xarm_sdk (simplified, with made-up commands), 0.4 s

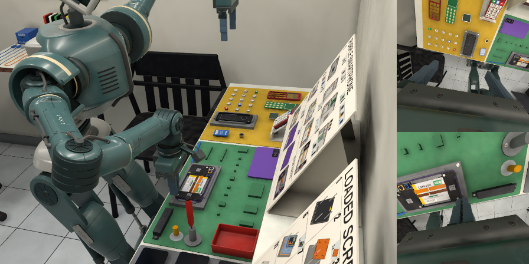R 329 -163 48, -1 0 -100, 0 -100 0, 3. L 365 338 321, 0 0 -100, 0 -100 0, 110. Base. Camera 698 -992 759, -28 81 -51, 95 29 -7
right.set_servo_cartesian([328.8, -163.5, 47.9, 179.8, 0.7, -0.1])
right.set_gripper_position(23)
left.set_servo_cartesian([365.0, 337.6, 320.5, -179.9, 0.0, 0.1])
left.set_gripper_position(850)
base.move(0.0, 0.0, 0.0)

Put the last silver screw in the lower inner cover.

right.set_servo_cartesian([330.3, -151.1, 41.5, 180.1, 0.6, -0.1])
right.set_gripper_position(0)
left.set_servo_cartesian([364.9, 337.5, 320.3, -180.0, 0.0, 0.1])
base.move(-0.1, 0.0, 0.0)
